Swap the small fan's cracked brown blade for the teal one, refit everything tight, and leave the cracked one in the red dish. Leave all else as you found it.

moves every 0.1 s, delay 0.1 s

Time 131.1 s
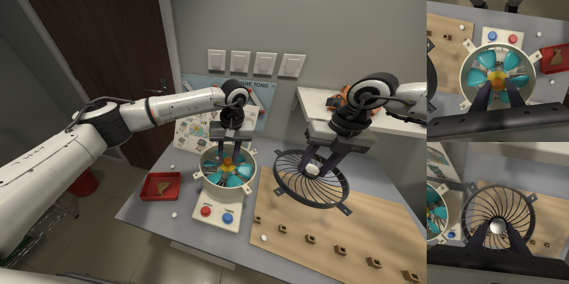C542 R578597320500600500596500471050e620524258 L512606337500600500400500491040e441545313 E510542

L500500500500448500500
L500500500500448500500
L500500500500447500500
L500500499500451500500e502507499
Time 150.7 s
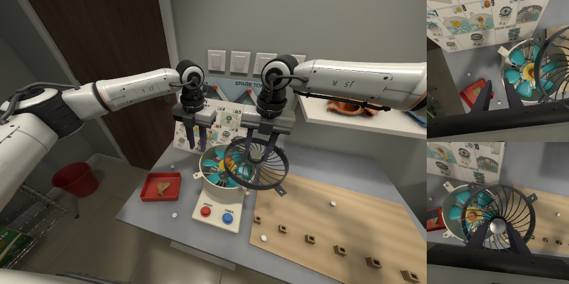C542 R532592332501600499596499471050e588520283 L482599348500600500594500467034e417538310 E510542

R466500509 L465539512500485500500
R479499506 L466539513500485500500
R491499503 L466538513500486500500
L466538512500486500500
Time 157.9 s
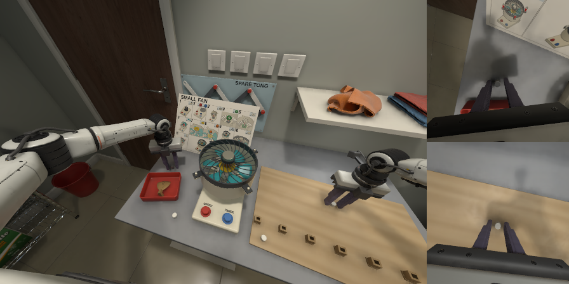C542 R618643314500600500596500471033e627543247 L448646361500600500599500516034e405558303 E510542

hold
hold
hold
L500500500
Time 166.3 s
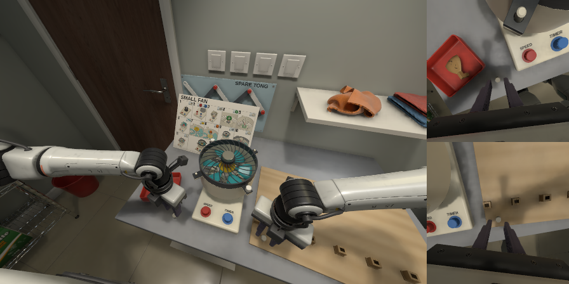C542 R540635283500600500581500441034e609538272 L462636304500600500585500448035e389555293 E510542

L500501499
L500500500500500500500
hold
R501503501 L500503500
R502508502 L500508500
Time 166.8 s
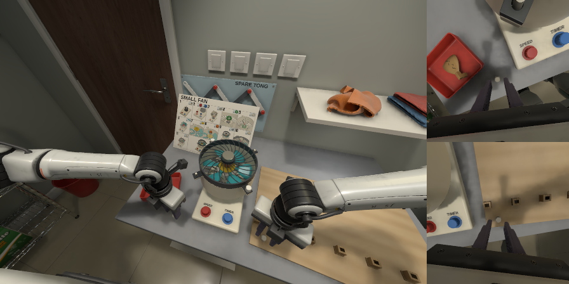C542 R540635283500600500581500441034e609538272 L462637303500600500585500447035e389556292 E510542

R502514503 L500514501
R501518503 L500518501
R501517502 L500518500
R501512500 L500512500
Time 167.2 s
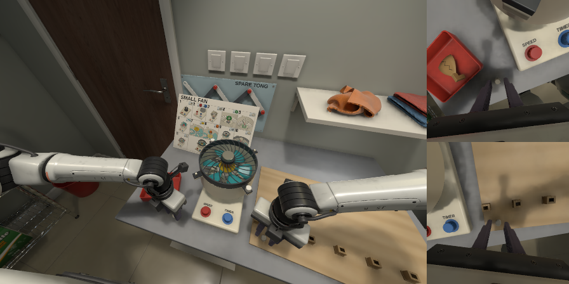C542 R541640285500600500581500441034e608541272 L462642303500600500585500447035e389558292 E510542

R500506500 L500506500
hold
hold
R500500500500500500465 L500500500500500500465
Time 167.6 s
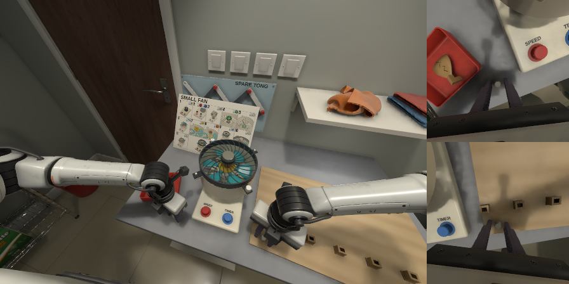C542 R541644285500600500581500441034e608543273 L462646303500600500585500447035e390559292 E510542

hold
hold
hold
hold
hold
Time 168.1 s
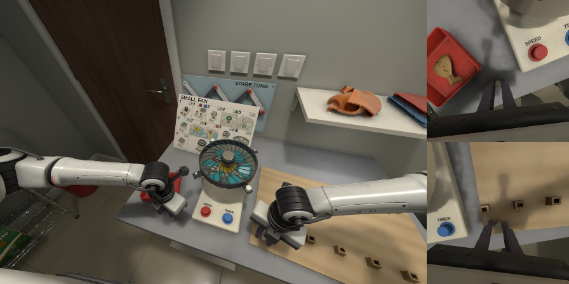C542 R541644285500600500581500441018e608543273 L462646303500600500585500447017e390560292 E510542

hold
hold
R500495501 L501494501500501500500
R500488502500501500500 L502487502
R500476506500503500500 L506476505500503500500
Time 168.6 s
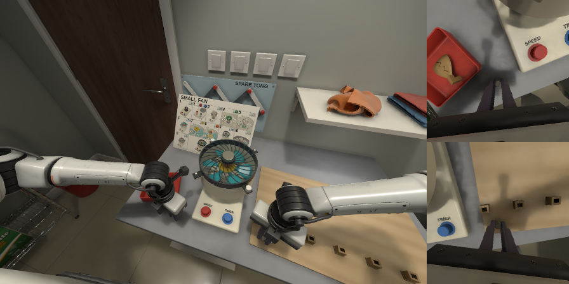C542 R541643285500600500581500441016e608543272 L462645304500600500585500447017e390559292 E510542

R501466510500504500500e502477498 L511465509500506500500e503494505
R501458514500505500500 L515457513500509501500e512481515
R500454516499506500500 L517455514499510501500
R500453517499507500500 L519453516500510500500
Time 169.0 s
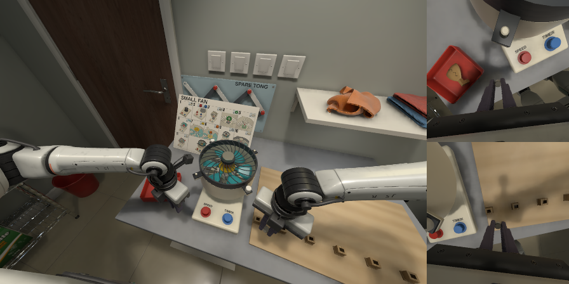C542 R542629289500600501577501437016e610534271 L466631307500600500580500439017e393554296 E510542

R500453517500507499500 L519453516500510500500
R500454517500507499500 L518453516500511500500
R500455518500507500500e497477497 L519454516500511500500
R501461523500507500500e495480499 L521463518500510500500
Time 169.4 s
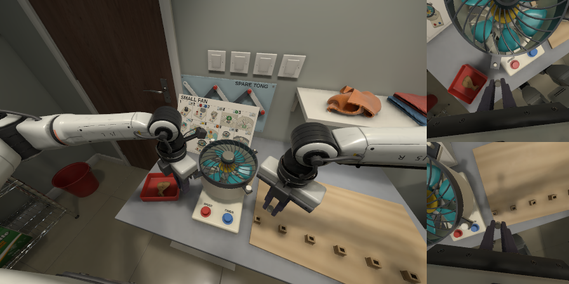C542 R541608297500600500570500429016e610524270 L475610314500600500569500427017e400544303 E510542

R501470529500507500500e492487503 L522473520500509500500
R500483538500507500500e488495509 L519486517500507500500
R500493545500506500500e483500514 L514495513500504500500
R501499549500506500500e479502517 L507500507
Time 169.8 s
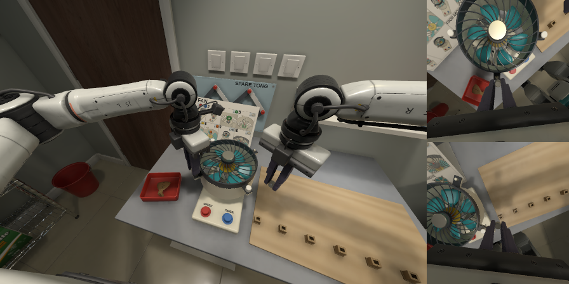C542 R542594309500600500562500422016e606518271 L484597322500600500558500419017e410539308 E510542

R501501550501507500500e478504517
R501502551502507500500 L500500500501500500500
R501503551502507499500
R501505549501507499500
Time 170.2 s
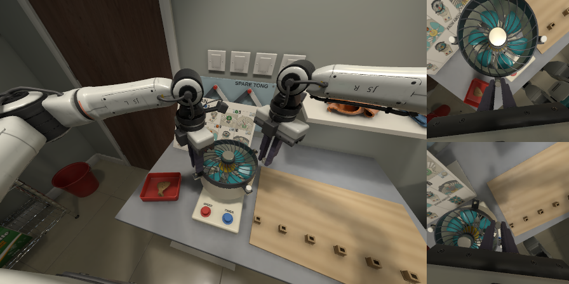C542 R542594331499600499554499416016e596520279 L485597324500600500557500418017e412538309 E510542

R501508545501506500500
R501507534502504500500
R501505522502503499500
R501502511
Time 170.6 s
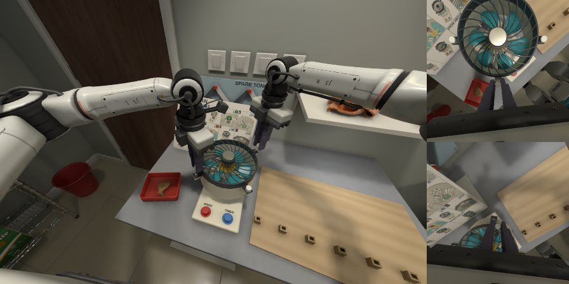C542 R542596349499600499546499411016e582525286 L485597324500600500557500418017e413538309 E510542

R501501503
hold
hold
R498502499 L499503499
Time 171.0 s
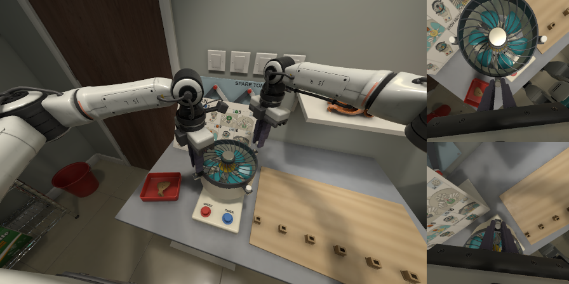C542 R542597352500600500545500411016e580526287 L485597324500600500557500418017e412538309 E510542

R497505498 L497506498
R496510498 L496510498
R496514498 L497514497
R497517499 L498516498
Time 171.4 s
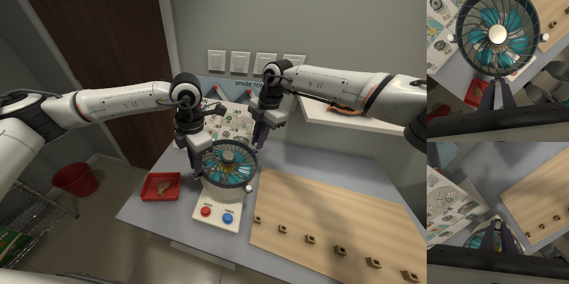C542 R541599352500600500545500411016e580526287 L484599323500600500557500418017e411539308 E510542

R499517500 L499516500
R500514500 L500515500
R500512500 L500513500
R500515500 L500515500
